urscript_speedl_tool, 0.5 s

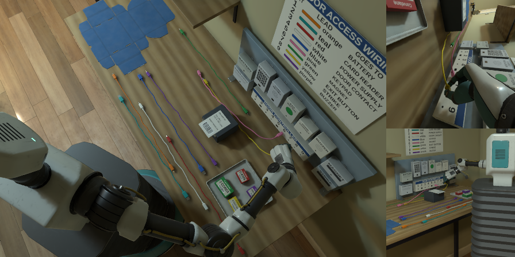R 324 1140 328, 59 70 40, -56 0 83, 1, tips 16 36 124, 16 59 126, 7 45 63, -10 43 56, -22 42 51. Base. Camera 1216, -4 93 36, 100 5 0

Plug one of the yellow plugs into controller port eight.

speedl(in_tool([0.003, 0.002, 0.023, -0.02, -0.01, -0.02]), a=5)
rq_move(255)
set_thumb([0.000, 0.000, 0.000])
set_index([0.000, 0.000, 0.000])
set_middle([0.000, 0.000, 0.000])
set_ring([0.000, 0.000, 0.000])
set_little([0.000, 0.000, 0.000])
set_base([0.000, 0.000, 0.000])
